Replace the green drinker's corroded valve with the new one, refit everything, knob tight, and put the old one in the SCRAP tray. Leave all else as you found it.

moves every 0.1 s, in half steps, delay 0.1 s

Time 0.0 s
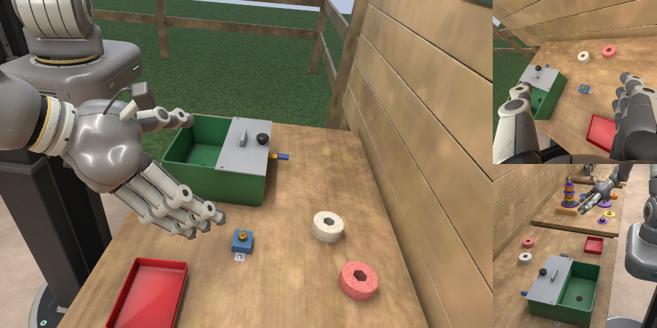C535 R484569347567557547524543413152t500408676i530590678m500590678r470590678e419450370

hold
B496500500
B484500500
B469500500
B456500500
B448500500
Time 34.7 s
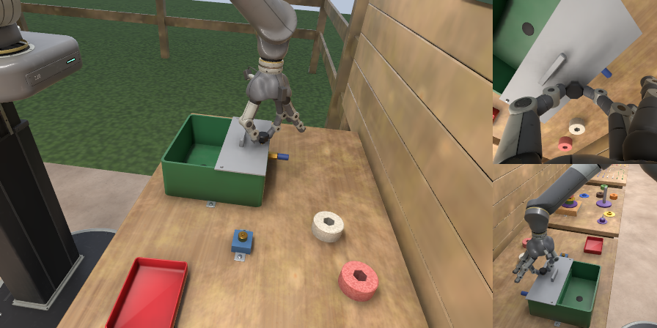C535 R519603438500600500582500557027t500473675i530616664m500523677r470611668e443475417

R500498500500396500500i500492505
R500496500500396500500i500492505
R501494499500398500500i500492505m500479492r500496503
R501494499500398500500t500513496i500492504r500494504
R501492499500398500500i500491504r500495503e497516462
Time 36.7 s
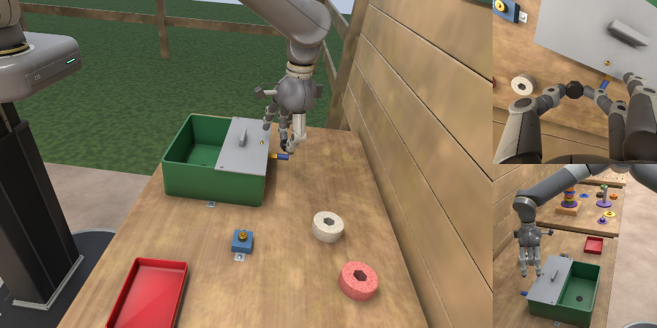C535 R536602423499600500484500599027t500473675i530595677m500523678r470595676e449491405

R542560466500564497500
R523566481500560497500
R509568492499552499500
R501562499499540499500
R500554500499530499500
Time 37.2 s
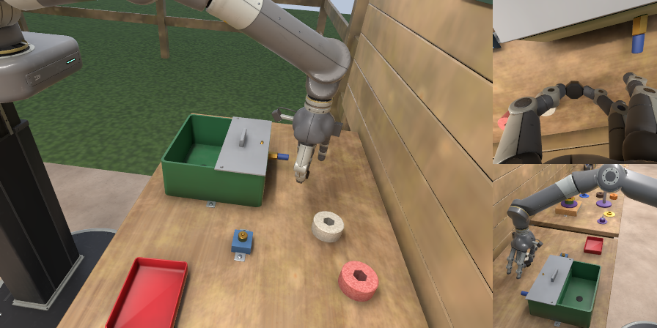C535 R546618415499600500542500591027t500473675i530595677m500523678r470595676e456509408

R499542499499520499500
R499532501
R500518503501502499500
hold
hold
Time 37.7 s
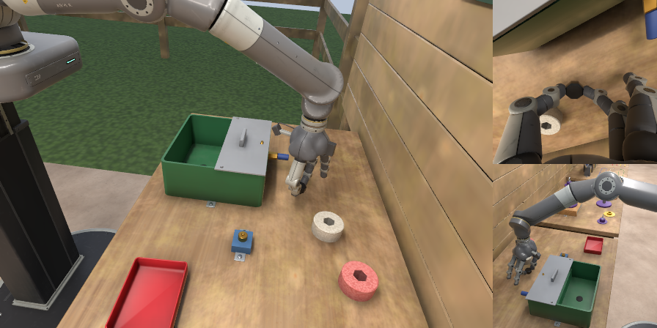C535 R546629415500600500557500582027t500473675i530595677m500523678r470595676e457516410

R500508500e502510496
R500518500e500516494
R499522499
R500516497t500509497m500485495
R500514500t500503499m500495499
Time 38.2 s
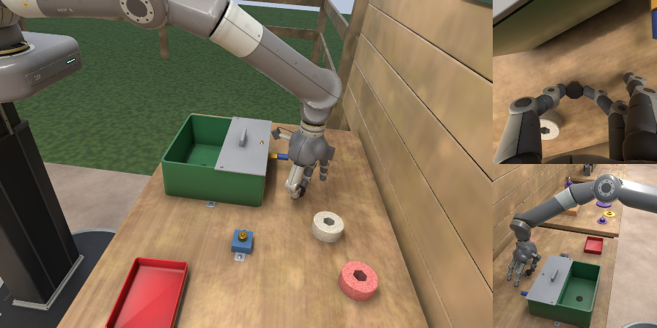C535 R546632415500600500556500583027t500473675i530595677m500523678r470595676e458519409

R501510501t500499500m500501500
R500506500t500498500m500502500
Rt500497500m500503500
Rt500496500m500504500
Rt500494500i500514492m500507500r500514492
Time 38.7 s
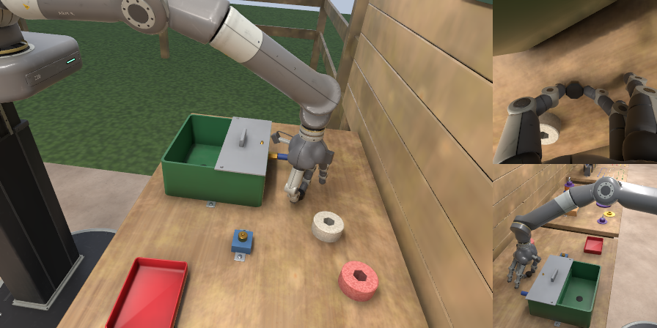C535 R546634415500600500556500583032t500470676i530595677m500526678r470595676e458521409

Rt500496500i500517491r500519489
Ri500519489r500520488
Rt500499500i500516489r500517488
Ri500512490r500512491
R500496500i500506495r500508493
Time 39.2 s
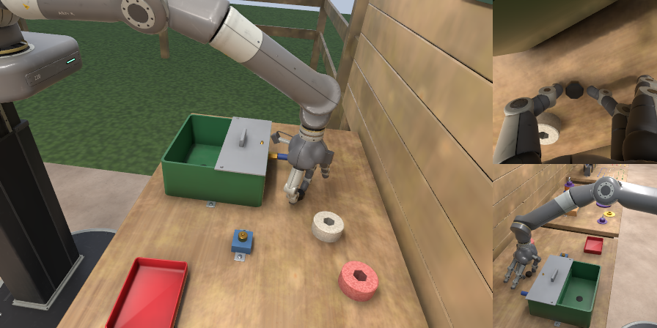C535 R546634415500600500556500583044t500465676i530615665m500533678r470616664e458521409

R499478501i500505496
R494454503500506500500i500505496r500502498
R481432509506518500500
R467418518511532500500t500504500m500496500
R454406524516546499500m500495500
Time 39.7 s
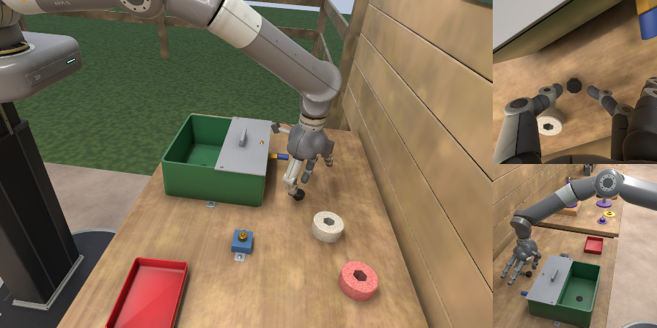C535 R544625416501600501562498579044t500465676i530623658m500533678r470625657e456511407

R444398531518556499500t500505500i500502498m500495500
R437398535521558499500t500504500m500495500
R435404536521558499500t500504500m500495500
R431426541521554502500t500502500i500502498m500496499e434410480
R427450545521548505500t500508498i500499500m500488496r500495504e440428486
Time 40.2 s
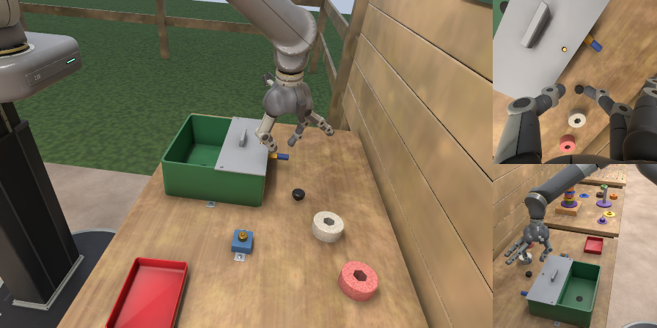C535 R529599424508598516592486538032t500471676i530622659m500526678r470625657e441479400

R428472543520542506500t500501500i500502498m500497500r500500501e448444492
R435484539517536506500t500506499i500501499m500492498r500496504e458456496
R445494532514530506500t500499501m500505502r500502498e468468495
R455498526511524506500i500505496
R464500520510518505500
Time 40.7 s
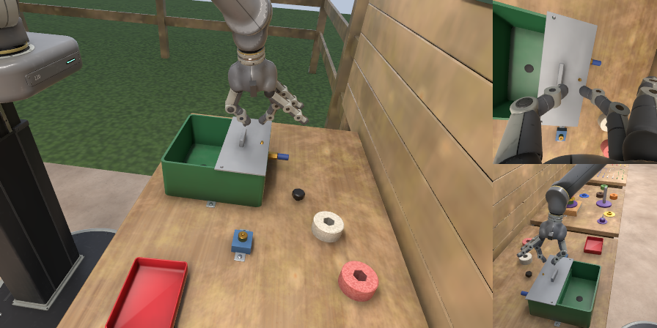C535 R511591435513595527599487498019t500476675i530620662m500518676r470623658e427463398

R474500513506512503500r500505496
R487500507504506502500i500502498r500505496
R497500503
Rr500503497
hold
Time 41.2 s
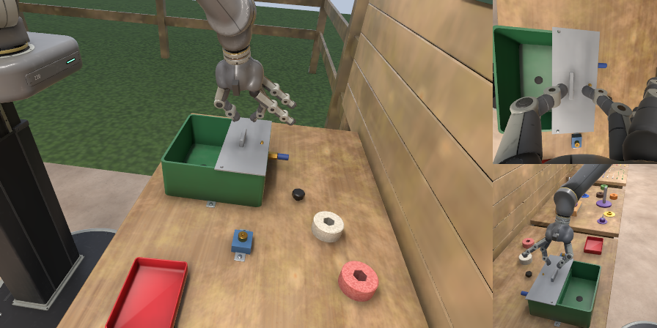C535 R505591439514594531599489487026t500474676i530624657m500524678r470624658e424460398

hold
R500516500
R500532500
R499540501
R500540500t500502500m500497500
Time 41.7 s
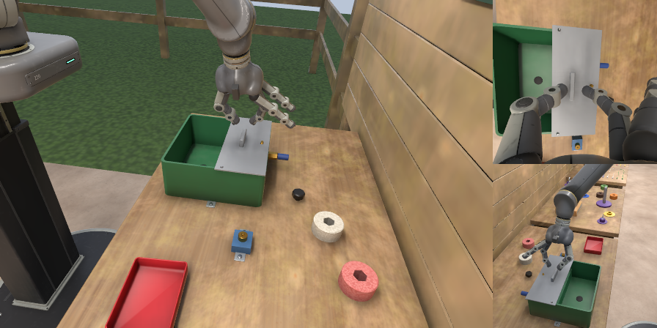C535 R505594439514594531599490487026t500474676i530624657m500524678r470625657e426462397

R499536501t500503499i500499501m500495499r500498501
R500530500t500503500i500500499m500498500r500500501
R500524500t500504500m500496500
R500518500i500501499m500497501
Rt500504500m500496500
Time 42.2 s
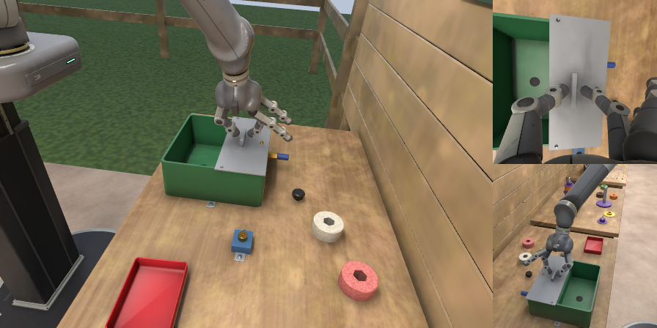C535 R505604439514594531599490487020t500477675i530623657m500520678r470624657e430467396

R500502500t500504500m500496500
Rt500504500m500495500
Rt500504500
Rt500499500m500499500
Rt500506497i500497503m500489495r500497503
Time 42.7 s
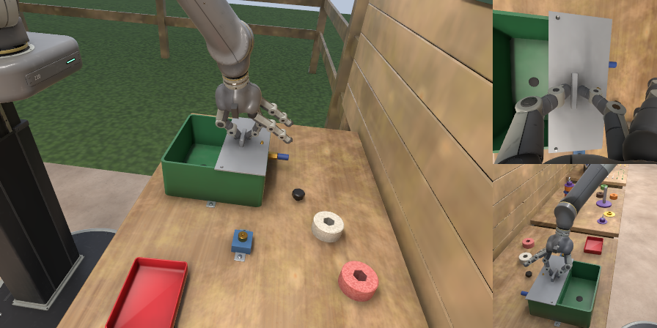C535 R505605439514594531599490487009t500482676i530625657m500515678r470624657e431468396

R500498500t500513494i500493506m500479490r500493506
R500484500t500516493i500493506m500476488r500493506
R497470500t500516493i500492506m500476488r500492506
R484466501t500517493i500492506m500475488r500492506
R470470503i500492506r500492506
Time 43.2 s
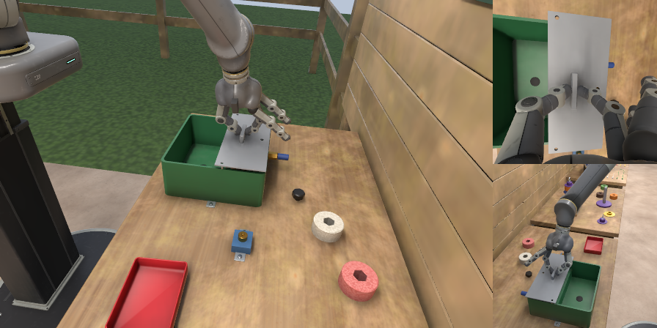C535 R505601439514594531599489487006t500483675i530617664m500513677r470616664e429466397

R453482506i500492505r500492505
R436494508i500492505m500476488r500492505
R423502509t500515494i500492505r500492505
R418504509i500492505r500492505
R419502511i500492505r500492504
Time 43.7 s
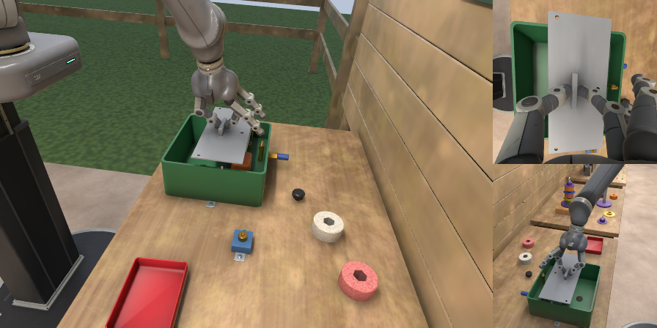C535 R488598441514594531599489487006t500484675i530605671m500513677r470604672e420458397

R425502508
R435502507i500497501m500477489
R445502506t500514494r500496501
R455502504
R462500506i500497501m500478489r500498501
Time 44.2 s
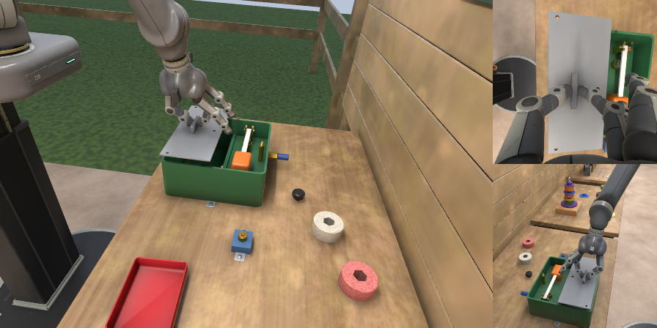C535 R470599443514594531599489487006t500484675i530598675m500513677r470596676e412452397

R470500503
R477500502
hold
hold
hold
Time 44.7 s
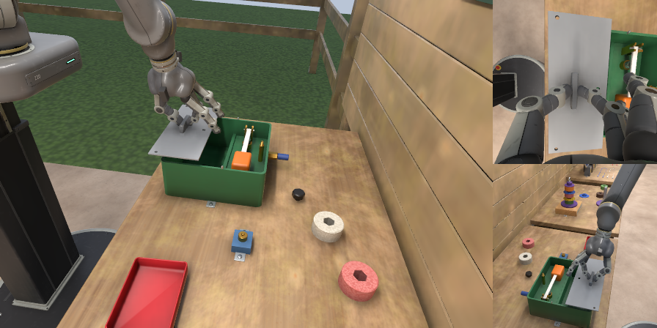C535 R464599444514594531599489487006t500484675i530595676m500513677r470595676e409450397

hold
R499508501
R499518501499500499500
R500520503
R499518501t500511496m500483493
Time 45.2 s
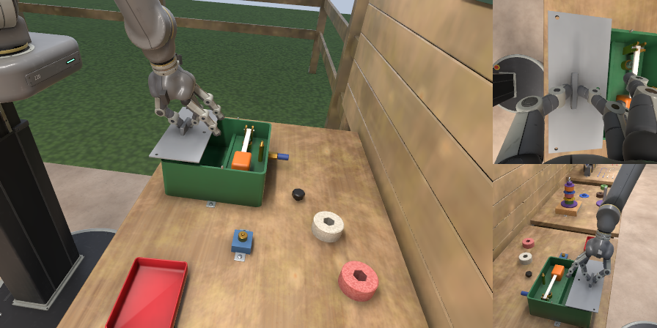C535 R464602444514594531599489487006t500484675i530595676m500513677r470595676e411451397

R500512500t500504499m500494498
R500508500t500499500m500501500
R500504500t500498500m500502500
Rt500497499m500503499
Rt500496500m500503500
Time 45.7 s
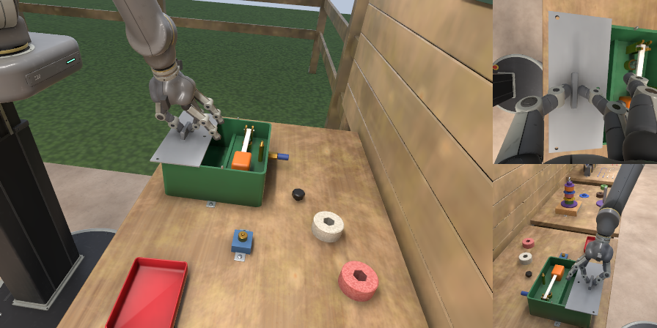C535 R464605444515594531599489487010t500482675i530595676m500515678r470595676e414453397

Rt500492500i500514492m500508500r500515492
Rt500494501i500517491r500517491
Ri500517490r500520488
Ri500515490r500516489
Rt500499500i500513490r500513490
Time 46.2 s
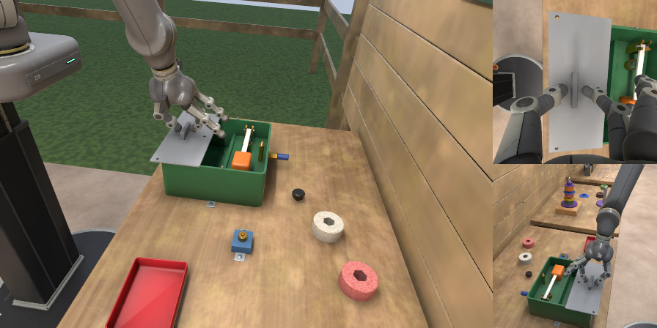C535 R464605444515594530599489487025t500475676i530612667m500523678r470613666e414453397

R500498500t500499500i500511492
R501482499r500505496
R507464496t500495500m500504500
R519450491t500487500i500501499m500513500
R533448485t500483500m500517500
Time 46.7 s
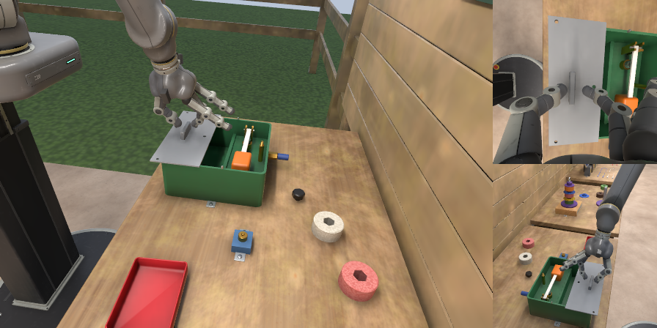C535 R465599444515594530599489487029t500472676i530624657m500525678r470624658e410451398

R547464480499500499500
R562482475t500492500
R574496468e526524478
R583504463500500497500
R580514463
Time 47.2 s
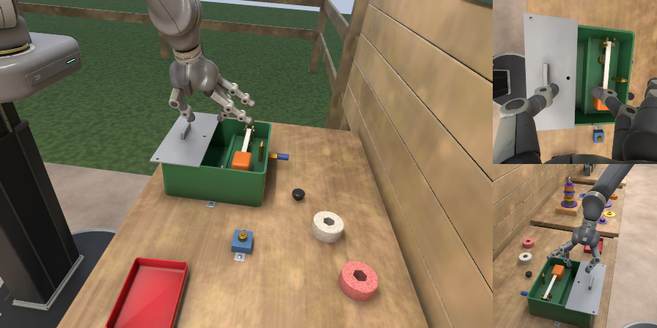C535 R481593437515594530598488487060t500458676i530625657m500541678r470623658e410451396

R573520469499502499500
R564522475497502497500
R554522476
R543518479
R537516484
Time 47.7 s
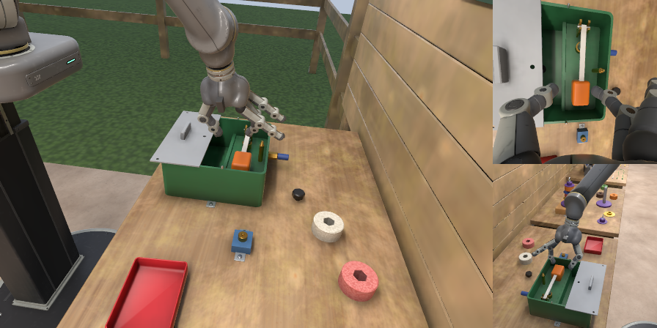C535 R499598429517594529598486487060t500457676i530625657m500541678r470623658e421461392

R529512489
R520508492
R509504495499500499500
hold
hold
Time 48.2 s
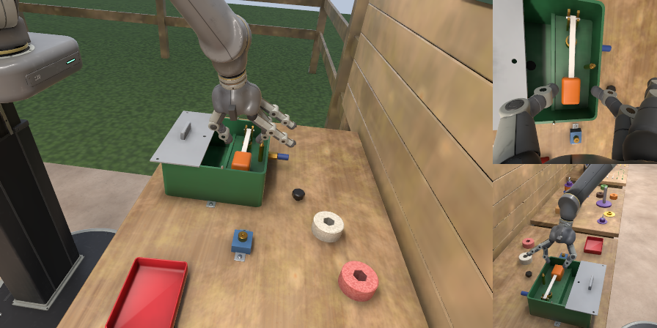C535 R505601426517594528598486487060t500457676i530625657m500541678r470623658e425465391

hold
hold
R501518499
R501536499501502499500
R500546500
R500546500t500501500
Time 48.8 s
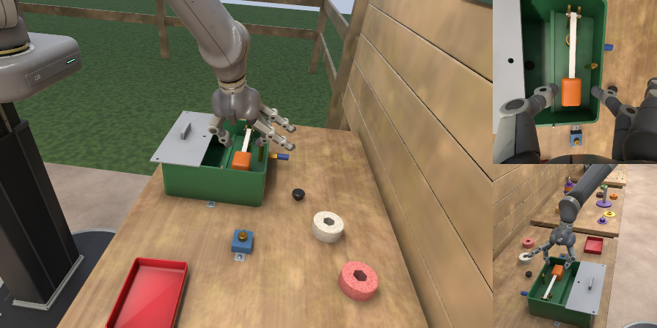C535 R505605426518594529598485486060t500457676i530625657m500541678r470623658e427468390

R500542500t500503499i500499501m500495499r500500499
R500536500t500503500i500501500m500497500r500501498
R499528499t500510500m500489500
R499520499t500506499i500498502m500492499r500503497
R500510500499500499500t500502500i500499500m500498500r500505495
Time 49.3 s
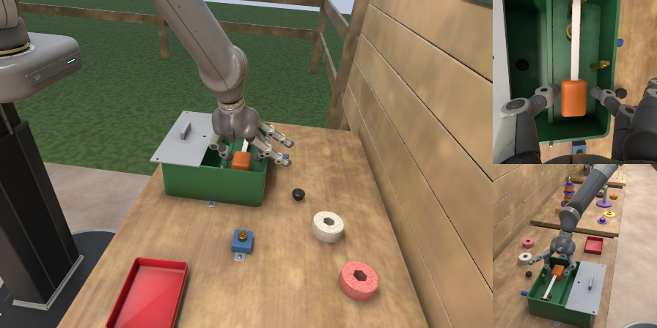C535 R505616426518594529598485486053t500461676i530625656m500537678r470620661e432474389

Rt500502500m500497500r500505495
Rt500510498i500499501m500485497r500503498
Rt500518496i500497503m500473492r500499501
Rt500521494i500494505m500469489r500495504
Rt500520494i500492506m500472490r500491507
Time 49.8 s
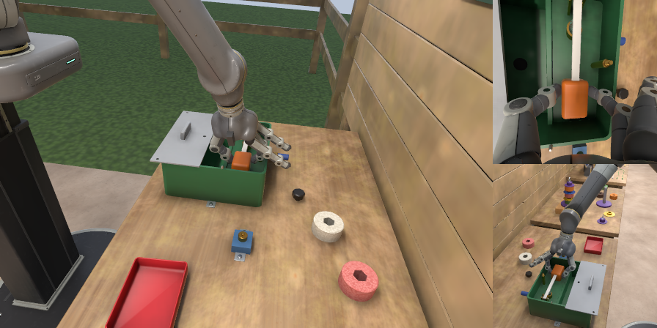C535 R505617426519594528598485486043t500465675i530620661m500531677r470620661e433475389

R500498500t500519495i500492506m500474491r500491506
R501486499t500517495i500494504m500475492r500493505
R500468500t500516496i500494504m500476493r500494504
R500452500i500494504m500477493r500493505
R500440500t500515496i500494504m500478493r500495503
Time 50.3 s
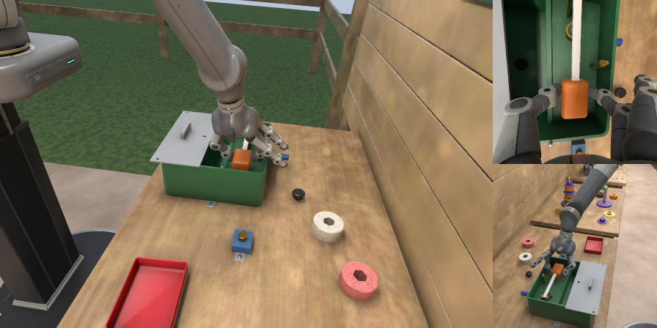C535 R506613426519594528598485486042t500466675i530610669m500531677r470609669e431473389

R499432499r500498501
R494432500i500498501m500479494r500502499
R480446499
R463464499
R445484500t500514497i500498501
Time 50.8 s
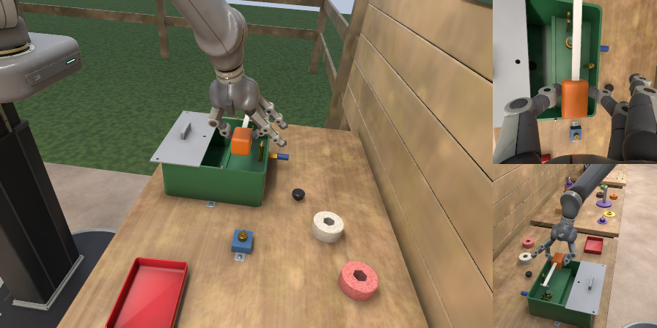C535 R503597426519594528598484486042t500466675i530604673m500531678r470604673e422462392

R431498500
R428502499
R431504497
R438504498i500498501m500480494e465484486
R446504499
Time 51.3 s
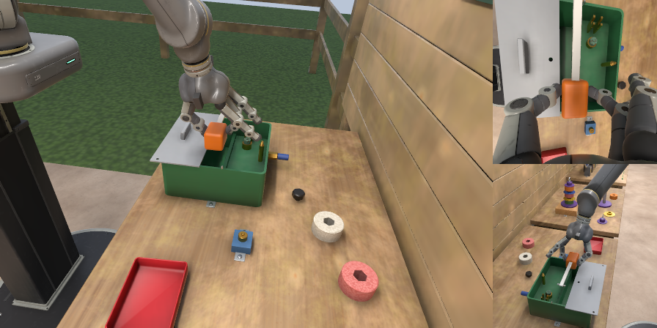C535 R486595426519594528598484486042t500465676i530602673m500531678r470606672e411454391

R455502499t500513497m500481495
R462502500500498500500i500498501
R472502499
R479502498
hold
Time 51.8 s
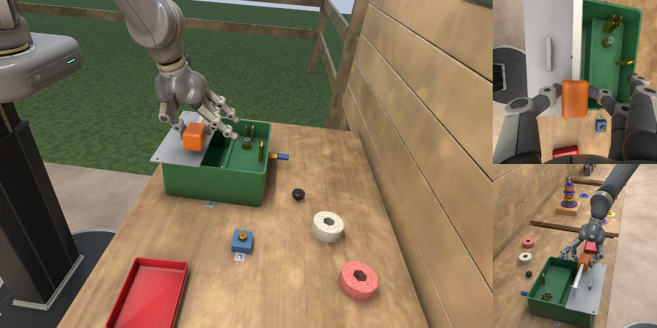C535 R474596425519594528598484487043t500465676i530600675m500531678r470606672e404451389

R497500500
hold
hold
R500508500500500503500
R500518500
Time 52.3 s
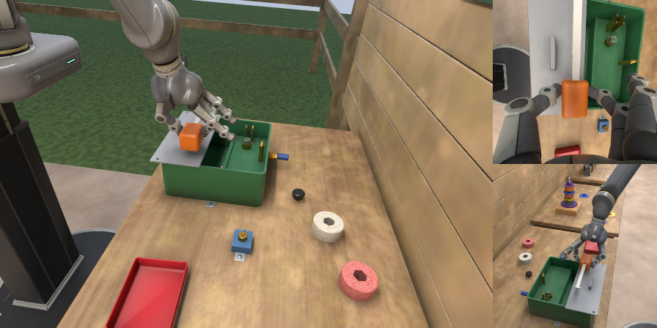C535 R472596425519594528598484487043t500465676i530599675m500531678r470606672e404451389

R501520501501500501500
R500516500t500509498i500499500m500486497
R497512500t500503499m500495499r500501500
R499510501t500499500i500501500m500501500
Rt500498500i500501500m500502500
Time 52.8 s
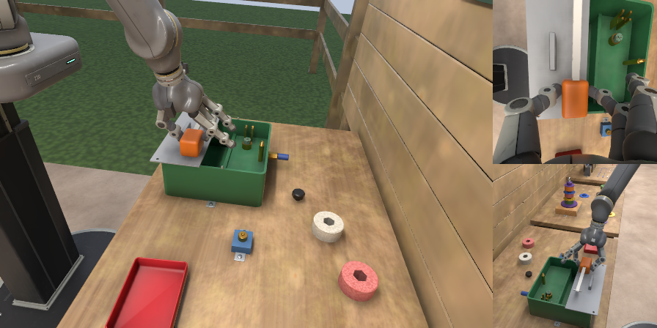C535 R472601425518594529598486487044t500465676i530598675m500532678r470606672e407454387

Rt500497500m500503500r500500501
Rt500496500m500504500r500498502
Rt500493500i500512493m500507500r500508494
Ri500514491r500508494
Rt500496500i500513492m500504500r500515489
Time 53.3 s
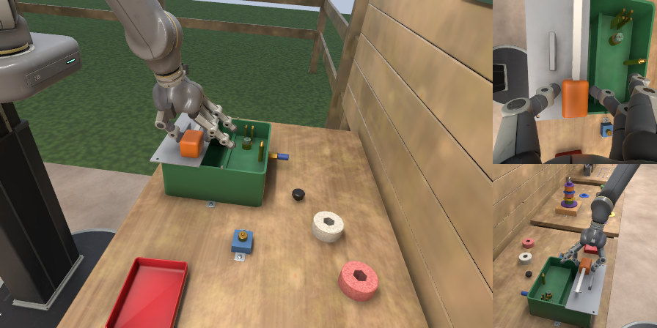C535 R472601425518594529598486487055t500460676i530606672m500538678r470608670e408454387

Ri500513490r500512491
Ri500513489r500510492
R500496500500498500500i500510491
R500480500i500506494r500503497
R500460500
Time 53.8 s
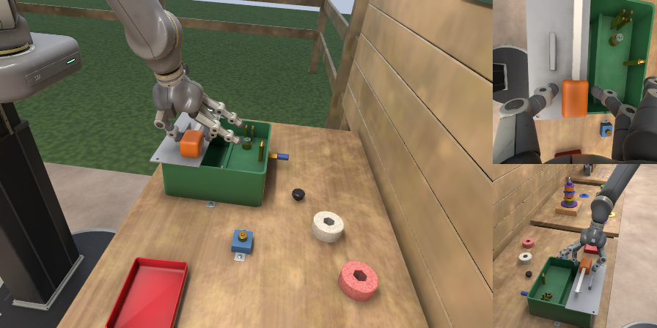C535 R472600425518594529598486488060t500457676i530621660m500541678r470623658e408454387

R500444500
R503442503500502503500t500504500m500496500
R515456513t500512500i500501500m500488500
R530476523501500501500m500488500
R549492537503498503500t500502500m500497500
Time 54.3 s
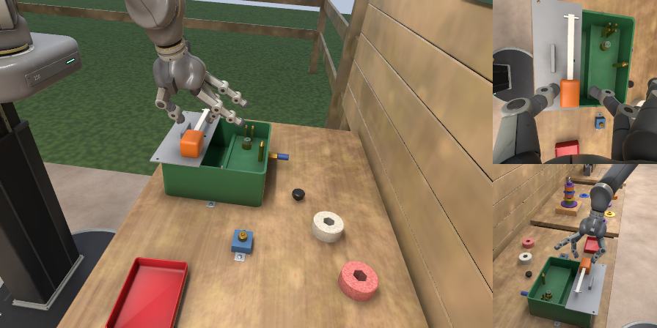C535 R474587427517594529598486487048t500463676i530625656m500534678r470621660e400447393

R562500548t500509498i500497503m500487497r500501499
R575510559501500501500t500502500i500499500m500497500r500504496
R579520566501500501500t500510498i500498502m500486496r500502498
R573532560501500501500t500501501i500501499m500502501r500505496
R565540551501500501500t500504499i500502498m500495499r500504497
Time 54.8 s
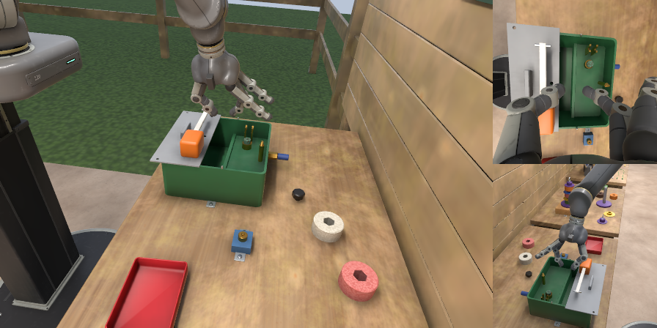C535 R493590442514594530599490488027t500471675i530621660m500522676r470620661e415454398

R553544541t500498501i500503497m500506502r500505496
R543542534500502500500i500503497
R535536528i500505496
R529530522501500499500
R524524516i500503497r500502498
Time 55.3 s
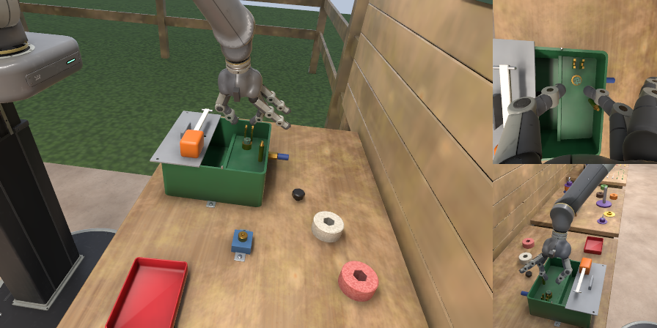C535 R506601453512594531599491487032t500471676i530623658m500527678r470623658e432466404

R515518510
R508508506500500500500
hold
hold
hold
hold
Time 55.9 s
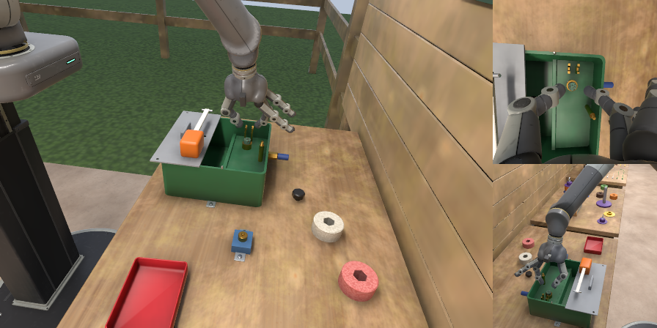C535 R509604455512594531599492487033t500470676i530625657m500527678r470623659e436470405

R500516500
R499532499
R499540499
R501538499501502499500t500501500r500502498
R500536497t500503499i500498502m500495499r500501499
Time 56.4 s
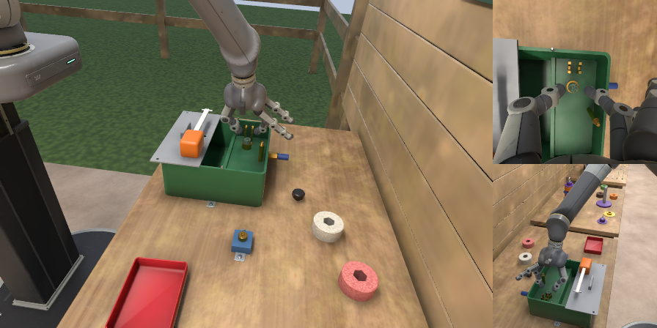C535 R509611455512594532599492487033t500470676i530625657m500527678r470623659e438473404

R500530497t500503500i500500501m500497500r500502498
R500524500t500510500m500490500
R499516501t500506499i500498502m500492498r500501499
R499508501t500502500i500500499m500499500r500503497
Rt500501500i500501499m500498500r500503497
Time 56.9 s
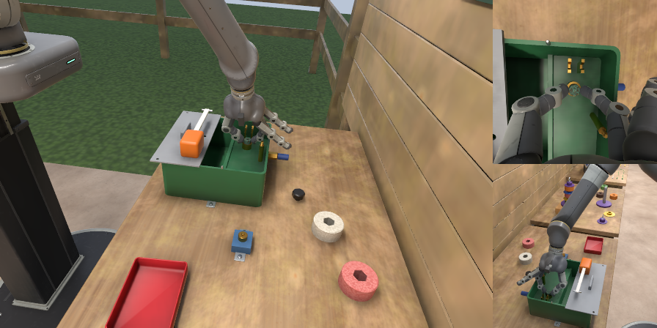C535 R509618454513594532599491486019t500477675i530623658m500519677r470621660e442478404

Rt500509497i500499501m500486495r500501499
Rt500517494i500496503m500474489r500497502
Rt500520492i500493506m500471486r500494505
Ri500491507m500473487r500493506
Ri500492506m500473488r500495504
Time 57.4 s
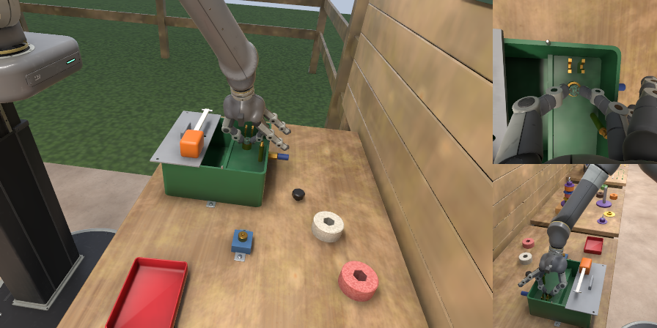C535 R509618454513594532599491486015t500478675i530617664m500517677r470614666e442478404

Ri500492505m500474488r500495503
R500498500t500517493i500494504m500475489r500496503
R500482500i500494504r500496502
R500462500500502500500i500493504r500495503
R500438500499508501500i500495503r500498501
